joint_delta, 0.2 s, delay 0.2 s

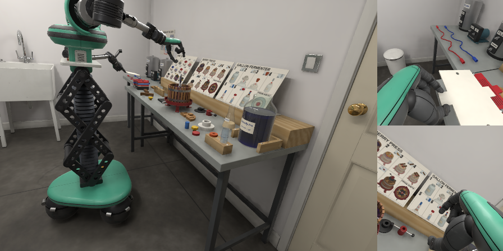R joints 33 87 -40 140 18 -53 78, 466 -257 1147, 51 0 -86, 86 0 51, 32, tips 15 14 124, 15 79 125, 6 44 74, -10 40 66, -22 39 59. L joints -24 28 40 102 13 -47 86, 357 646 947, 67 0 -74, 1 -100 0, 14, tips 15 -26 124, 15 -64 126, 6 -45 62, -10 -43 56, -22 -41 51. Torso joints 379. Base. Camera -77 -1330 1184, 49 80 -35, 87 -49 10

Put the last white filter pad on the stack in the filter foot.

R501501501501501500500499t500499500i500501500m500500500r500500500l500500499 L504505499466510528489487t504467487i506533485r500500500l500500500 B500500500
